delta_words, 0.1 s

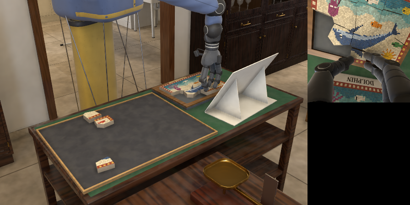R 243 652 1426, -1 100 0, 64 0 76, 25, tips 0 -24 177, 15 21 180, -15 26 178. Camera 710, -1 46 89, 100 2 0

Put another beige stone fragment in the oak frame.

R left 1 down 3 close 15t500514495i500487496m500491498
